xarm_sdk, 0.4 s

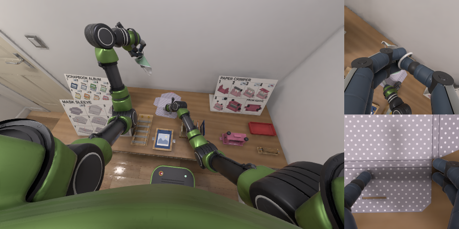R 620 60 19, 40 -5 -92, -4 -100 4, 91, tips 0 -55 145, 12 53 147, -12 54 147. L 676 242 499, 62 0 -79, 45 -82 35, 0, tips 0 3 142, 12 -2 144, -12 -5 144. Base. Head 6 60. Camera 101 8 861, 49 5 -87, 10 -99 0
right.set_servo_cartesian([620.1, 59.5, 19.3, 177.6, -23.4, -1.3])
right.set_gripper_position(614)
right.move_thumb(0.0, -55.0, 145.1)
right.move_index(11.5, 52.6, 146.6)
right.move_middle(-11.5, 53.8, 146.7)
left.set_servo_cartesian([675.6, 241.8, 498.7, 155.8, -30.4, 41.5])
left.set_gripper_position(0)
left.move_thumb(0.0, 2.8, 141.8)
left.move_index(11.5, -1.9, 143.7)
left.move_middle(-11.5, -4.7, 144.5)
base.move(0.0, 0.0, 0.0)
head.move(5.9, 60.0)

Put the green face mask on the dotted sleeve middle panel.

right.set_servo_cartesian([587.8, 24.8, 18.5, 178.0, -16.4, 2.7])
right.set_gripper_position(597)
right.move_thumb(0.0, -53.6, 145.4)
right.move_index(11.5, 52.9, 146.5)
right.move_middle(-11.5, 52.5, 146.6)
left.set_servo_cartesian([675.6, 241.9, 498.9, 155.9, -30.4, 41.5])
left.set_gripper_position(2)
left.move_thumb(0.0, -12.3, 132.8)
left.move_index(11.5, 8.4, 138.3)
left.move_middle(-11.5, 8.6, 138.2)
